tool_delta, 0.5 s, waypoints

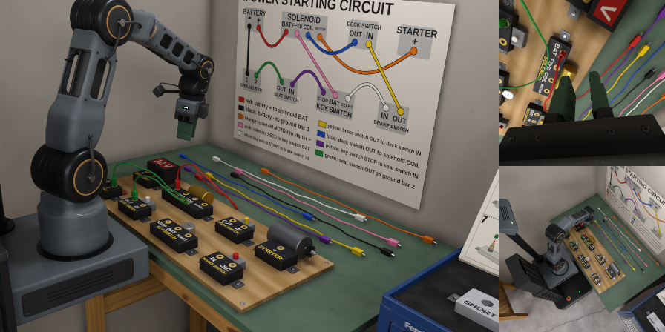R -156 412 1347, -15 99 3, 19 -1 98, 22. Base. Camera 1448, 2 35 94, 100 -4 0

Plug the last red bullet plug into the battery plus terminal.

R459557513478560547500
